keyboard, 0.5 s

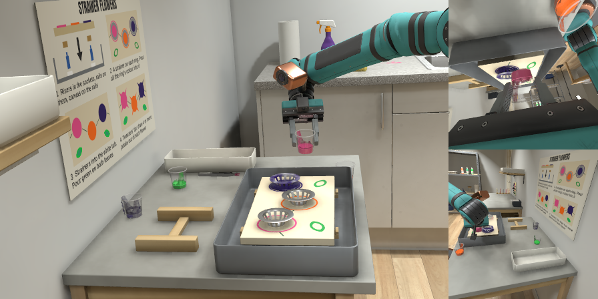R 181 411 1386, -6 65 -75, 100 1 -8, 46. Camera 550, -2 29 96, 100 8 0

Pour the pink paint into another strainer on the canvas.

> a43 r26 s98 i11 q16 j1 x2
